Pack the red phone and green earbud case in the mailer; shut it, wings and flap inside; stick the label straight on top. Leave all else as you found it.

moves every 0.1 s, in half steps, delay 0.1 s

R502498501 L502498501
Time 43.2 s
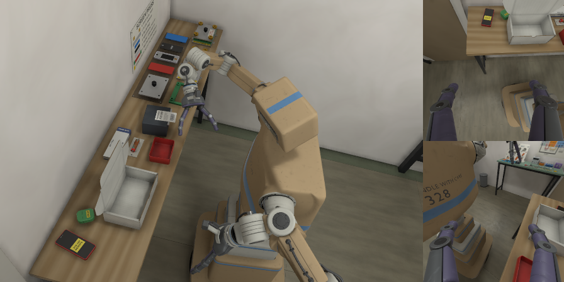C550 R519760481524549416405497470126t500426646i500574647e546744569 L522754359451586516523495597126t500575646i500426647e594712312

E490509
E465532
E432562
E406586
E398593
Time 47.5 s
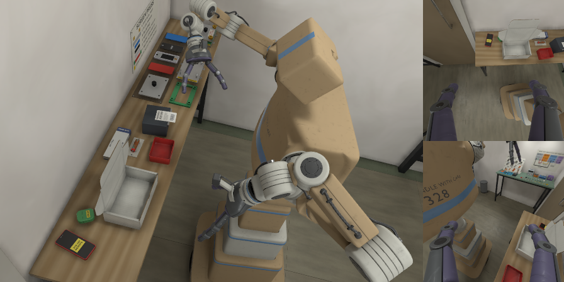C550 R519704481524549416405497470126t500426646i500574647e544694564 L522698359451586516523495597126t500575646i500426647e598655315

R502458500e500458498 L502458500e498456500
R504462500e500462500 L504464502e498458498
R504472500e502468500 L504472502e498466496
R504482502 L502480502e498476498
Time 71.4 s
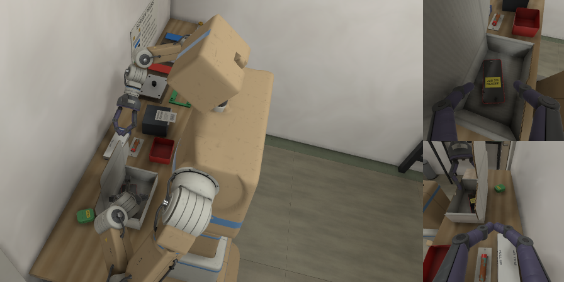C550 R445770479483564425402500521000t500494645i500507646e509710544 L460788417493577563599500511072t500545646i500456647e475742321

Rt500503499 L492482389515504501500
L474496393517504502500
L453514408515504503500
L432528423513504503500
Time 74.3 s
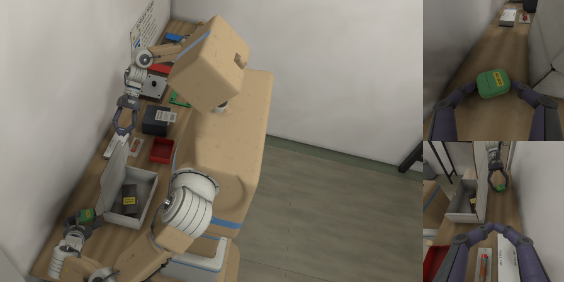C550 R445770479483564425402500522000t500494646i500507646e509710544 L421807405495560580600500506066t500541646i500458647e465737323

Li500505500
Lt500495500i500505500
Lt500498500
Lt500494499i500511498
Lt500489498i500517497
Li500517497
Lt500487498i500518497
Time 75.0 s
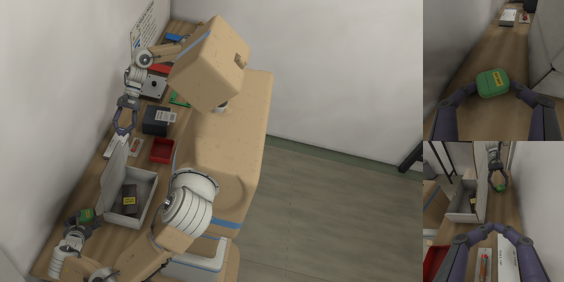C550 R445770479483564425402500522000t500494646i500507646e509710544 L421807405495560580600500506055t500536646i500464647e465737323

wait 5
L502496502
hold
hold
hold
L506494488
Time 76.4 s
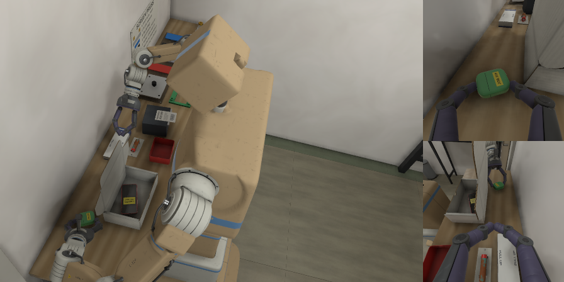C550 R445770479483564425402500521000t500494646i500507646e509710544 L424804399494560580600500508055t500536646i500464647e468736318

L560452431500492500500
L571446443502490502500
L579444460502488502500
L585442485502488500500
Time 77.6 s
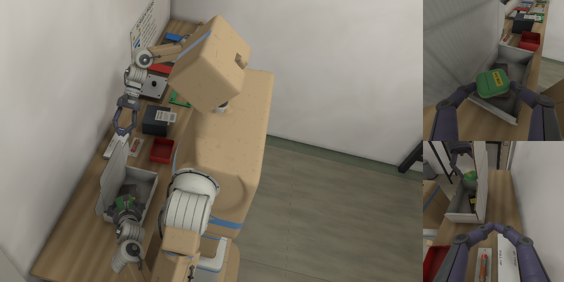C550 R445770479483564425402500522000t500494646i500507646e509710544 L458784411479560578597500526055t500536646i500464647e495738302

Rt500502498 L497512589e486544583
L495510569e486530567
Rt500502499 L495506542e491516541
L498502519e495506522
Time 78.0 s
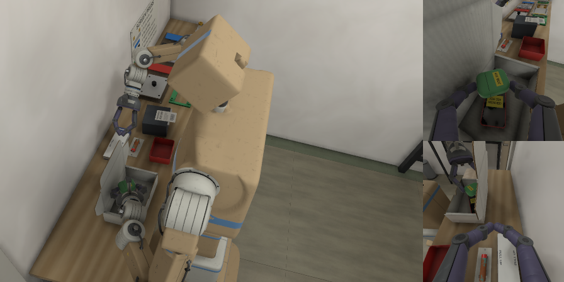C550 R445770479483564425402500522000t500494645i500507646e509710544 L457787428479560578597500526055t500536646i500464647e494748319

L501498504502498500500e497502507
hold
hold
hold
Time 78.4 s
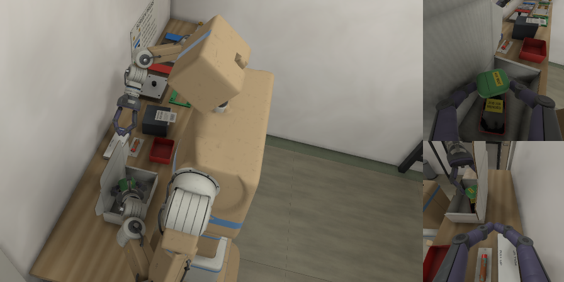C550 R445770479483564425402500522000t500494645i500507646e509710544 L457787429479559578596500527055t500536646i500464647e493749321

hold
hold
L501498496
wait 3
L502526500498500500500
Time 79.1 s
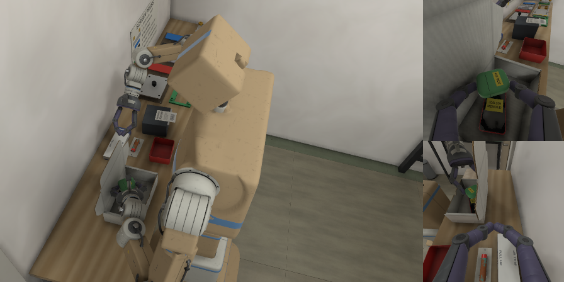C550 R445770479483564425402500522000t500494645i500507646e509710544 L457787429479559578596500527055t500536646i500464647e493749321

L502554500
L502568500
L502564498
Rt500503499 L502546498
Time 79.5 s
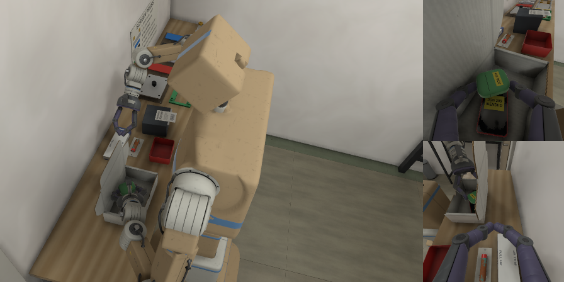C550 R445770479483564425402500522000t500494645i500507646e509710544 L457796430479560577596500527055t500536646i500464647e495750323

L503530495t500491499i500514498
L502512498t500497500i500505500
Lt500501500i500499500
Lt500503500i500497500
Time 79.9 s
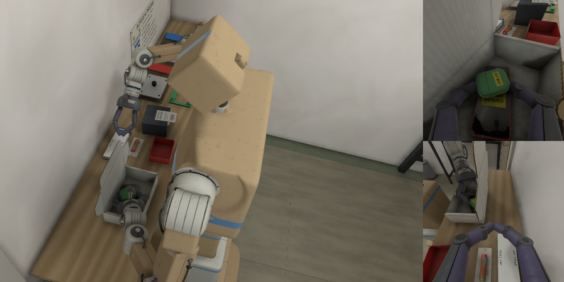C550 R445770479483564425402500522000t500494646i500507646e509710544 L457804429479560577596500527056t500537646i500463647e497751324

Lt500504500i500496500
hold
hold
hold
Li500497500
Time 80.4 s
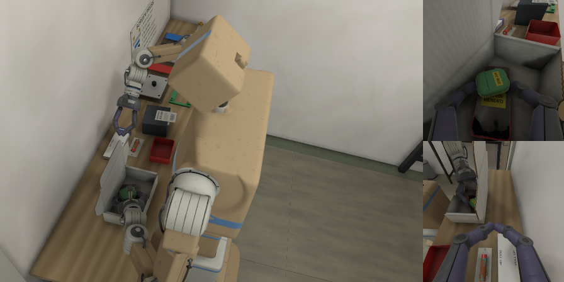C550 R445770479483564425402500522000t500494646i500507646e509710544 L457804429479560577596500527063t500541646i500461647e497751324

hold
hold
Rt500502499 L502486498
L502470498i500497500
L502448498
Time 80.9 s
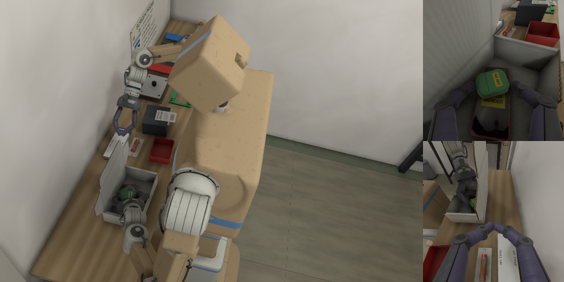C550 R445770479483564425402500522000t500494646i500507646e509710544 L457802429479560577596500527065t500541646i500459647e497751324

L502432491t500494500i500505500
L505438460498506500500t500488500i500511500
L510456424498514500500t500488500i500512500e471460425
L509468404498518500500t500488500i500512500e469444409
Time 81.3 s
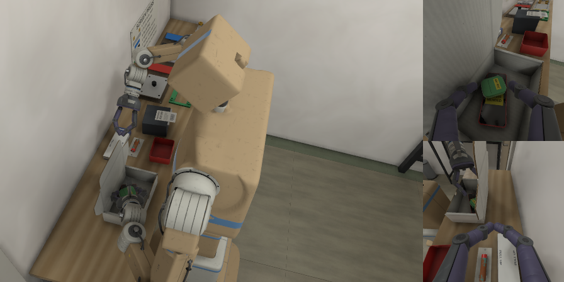C550 R445770479483564425402500522000t500494646i500507646e509710544 L457791425480561577597500525051t500533646i500465647e495749319

L506470398500518500500t500487500i500513500e472436410
L500470398498520500500t500487500i500513500
L492472401498522500500t500494500i500513500
L481470406498522498500t500496500i500506500
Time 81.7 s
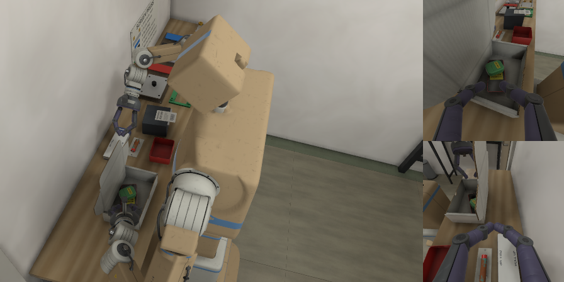C550 R445770479483564425402500522000t500494646i500507646e509710544 L458785404490562578599501512021t500517646i500479647e490736301

L468468411498522498500t500494500i500507500
L450468423498524498500i500507500
L433468439498524500500t500494499i500507499
L418466465498524500500t500494499i500507499
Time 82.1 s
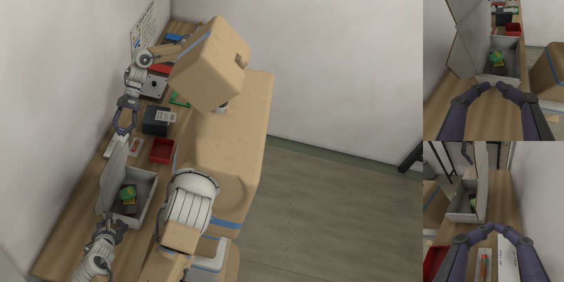C550 R445770479483564425402500522000t500494646i500507646e509710544 L450779387503563578600501496007t500511646i500488647e483722291

L411466489498522498500t500495500i500506500
L410468512498518498500t500496500i500505500
L418470527498514500500t500497499i500506498
L441478528498510500500t500492496i500512494
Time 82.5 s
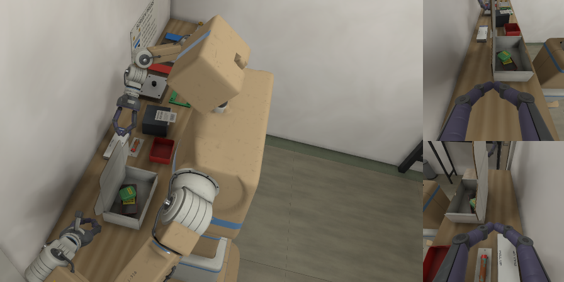C550 R445770479483564425402500522000t500494646i500507646e509710544 L432773385514563576598500482000t500507646i500493648e468719298

L462484521498506500500t500496498i500507497
L484492510
hold
Li500506498
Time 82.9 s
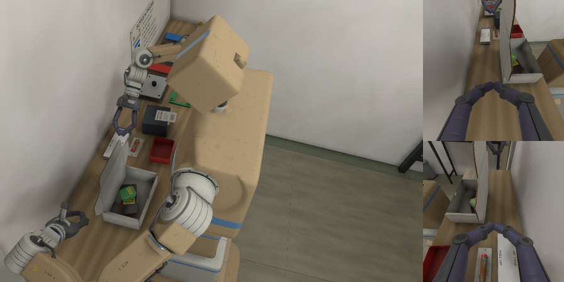C550 R445770479483564425402500522000t500494646i500507646e509710544 L425770389517564575598500478000t500506646i500494647e458718307

Li500505498
Lt500497499
hold
L504498501
Lt500497498
hold
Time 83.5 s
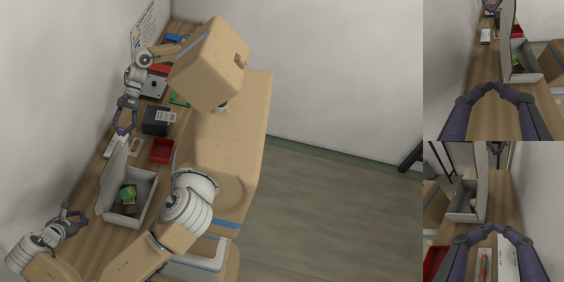C550 R445770479483564425402500522000t500494646i500507646e509710544 L425770389517564575598500478000t500507646i500494647e458718307

hold
B496500500
Lt500497499 B485500500
Li500504498 B474500500
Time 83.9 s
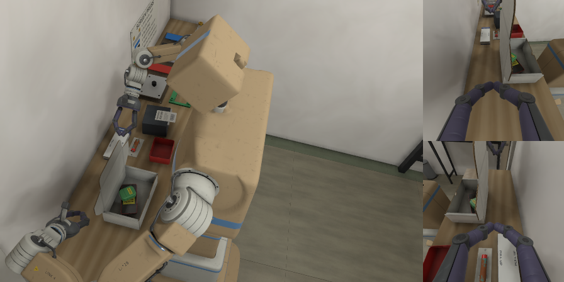C550 R446770479484564425402500522000t500494646i500507646e509710544 L425770389517564575598500478000t500507646i500494647e458718307

B471500500
B479500500
Lt500498499
Li500504498
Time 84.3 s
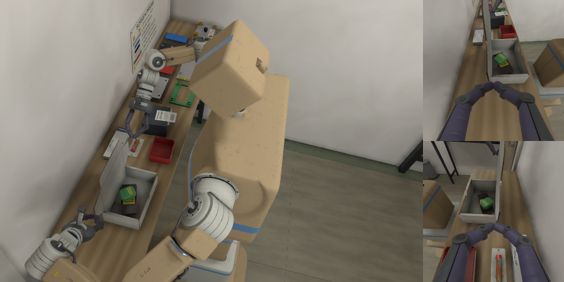C550 R457769476483564425402499522000t500494646i500507646e520710542 L437770386516564575598501478000t500507646i500494647e468718304

hold
hold
hold
hold
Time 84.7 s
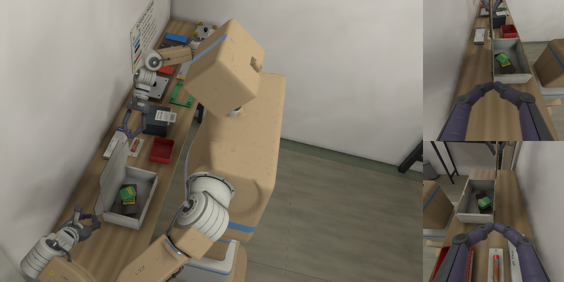C550 R455770477484564425402500522000t500494646i500507646e519710541 L434770387517564575598500478000t500507646i500494647e468718305

hold
hold
hold
hold
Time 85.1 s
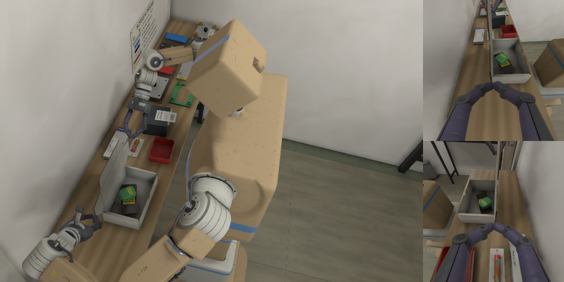C550 R455770477483564425402500522000t500494646i500507646e519710542 L435770387517564575598500478000t500507646i500494647e468718305

R496498480 L503496514
R490500463500502500500 L501498524
R491500467 L501498522
R498498482 L505498513
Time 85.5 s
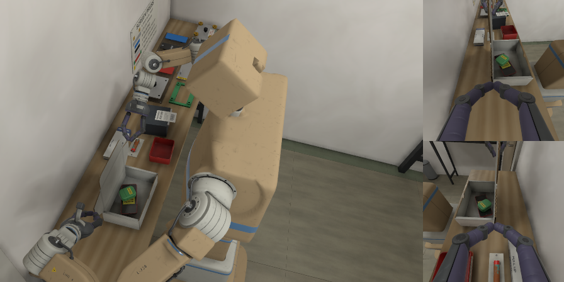C550 R454770472483564425402500522000t500494646i500507646e517711540 L435770390517564575598500478000t500507646i500494647e467719306

R508496490 L512496506
R515496493 L518498500
R522498489t500505498i500494497 L524498499
R529498483i500494497 L533498501500502500500i500503498
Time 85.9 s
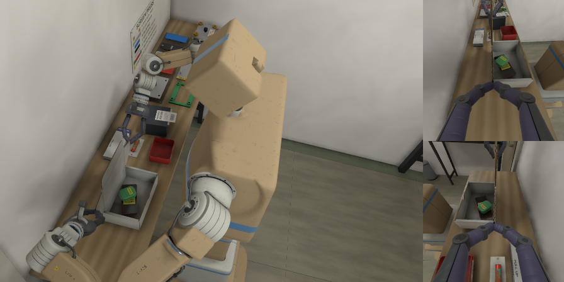C550 R455770470483564425403500522000t500495645i500506646e518712540 L437770391517564575598500478000t500507646i500494646e468719306

R534496476 L541496507t500499499i500502499
R534496468i500494498 L544496515t500496498i500505498
R530496459t500504499 L543496525t500495498
R525498455i500493498 L542498532
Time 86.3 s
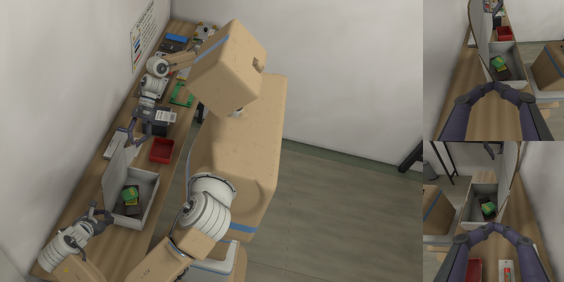C550 R461770466483564426403500523000t500496645i500505645e522713541 L444770392517565574597500478000t500507645i500496645e472721303

R516498451t500505498 L535498537i500506498
R508500451t500506498i500493497 L530498541t500494498
R500498453i500492497 L520498543t500494498i500507498
R496498462t500508497i500490496 L513498538t500492497i500509497
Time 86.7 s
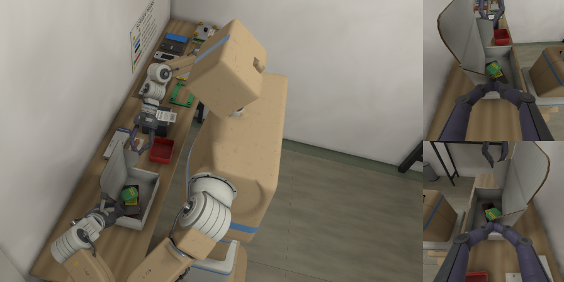C550 R464770457483564425403500522000t500495646i500506646e521716539 L451770399517564574597500477000t500507646i500496645e473724305

R502498491t500509496i500489495 L506498507i500510496
R512498526t500510495i500487494 L500498471t500490496i500512495
R509496549t500510495i500486494 L487496452t500489495i500514493
R500494553i500486493 L475494452
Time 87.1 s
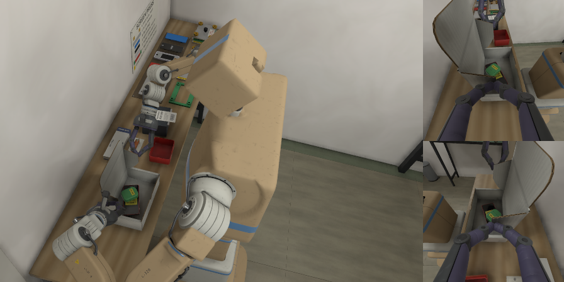C550 R464770457483564425403500523000t500495646i500506646e521717539 L451770399517564575597500477000t500507646i500495646e473725306

R483492551t500504497i500492496 L463492461t500495497i500507496
R472492547502500500500t500492499i500505499 L455492471498500500500t500506499i500495499
R460492532506500499500t500485500i500514500 L452492488494500501500t500514500i500486501
R460492515506500499500t500486501i500514501 L458492503494500501500i500485501e463480527
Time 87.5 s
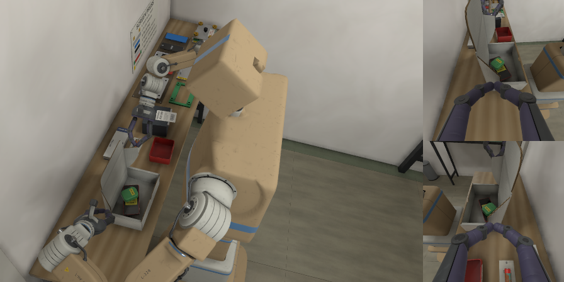C550 R460769467483565426403500522000t500491645i500508645e522714541 L443769392517565574597500477000t500510645i500493645e472721303

R472494504506500499500 L473494506i500489501e471482519
R492496502t500497500
Ri500501500 L504496499498500500500
L504496501
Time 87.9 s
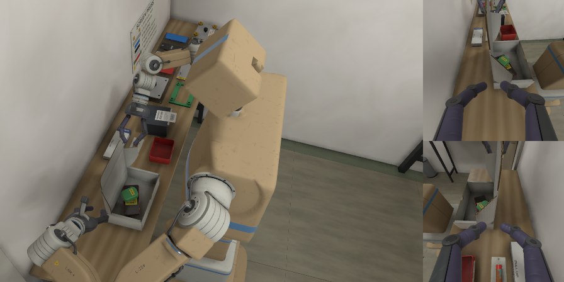C550 R455769469484567428402500522024t500479646i500520647e517712539 L438769392517566573597500477023t500520646i500480646e467718306

hold
R502498498 L502498502
R505498487 L512498506500498502500
R510498473498498500500 L522498514
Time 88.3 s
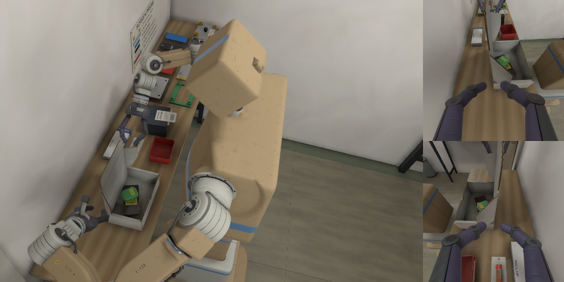C550 R455769468483567428403500522024t500479646i500520647e517712539 L438769393517567572597500477024t500521646i500480647e467718307

R508498461 L524498523
R500498455e480506484 L518498533
R493498452 L512498536
R490498453 L510498537
